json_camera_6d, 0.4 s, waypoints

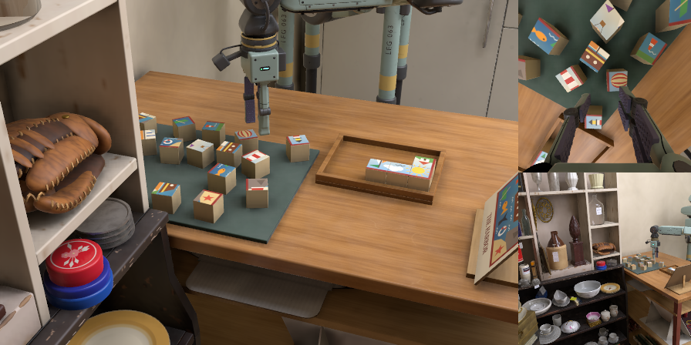R 2 -102 1269, 2 86 52, -24 -50 83, 46. Base. Camera 657, -1 -86 -52
{"arm": {"position": [0.002, -0.102, 1.269], "rotation": [-0.970, 0.140, -0.199, -0.243, -0.499, 0.832], "gripper": 0.046}, "base": [0.000, 0.000, 0.000]}

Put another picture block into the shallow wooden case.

{"arm": {"position": [-0.030, -0.103, 1.287], "rotation": [-0.956, 0.155, -0.249, -0.293, -0.492, 0.820], "gripper": 0.046}, "base": [0.000, 0.000, 0.000]}
